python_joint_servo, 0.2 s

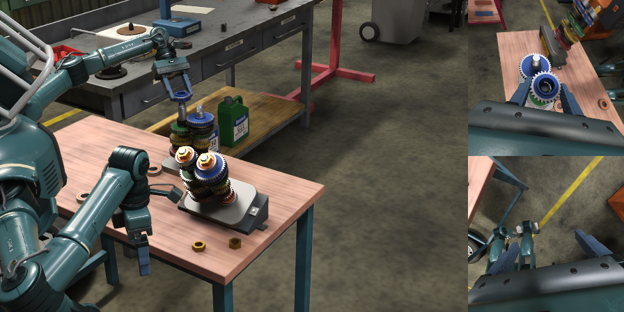R joints 106 89 -79 132 -71 110 -133, 280 -348 224, -1 0 -100, 0 -100 0, 110. L joints 99 55 -88 47 -46 96 -81, 559 384 256, 12 -71 -70, -98 -18 1, 53. Torso joints 340. Base. Camera 150 -1395 985, 27 84 -46, 95 -32 -2
right.servo_j([1.846, 1.549, -1.373, 2.303, -1.231, 1.917, -2.327])
right.gripper.move(0.110)
left.servo_j([1.736, 0.953, -1.541, 0.815, -0.810, 1.676, -1.407])
left.gripper.move(0.053)
torso.move(0.340)
base.move(0.000, 0.000, 0.000)

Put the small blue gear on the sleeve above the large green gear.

right.servo_j([1.845, 1.551, -1.374, 2.305, -1.233, 1.916, -2.328])
left.servo_j([1.711, 0.973, -1.555, 0.850, -0.795, 1.641, -1.421])
left.gripper.move(0.043)
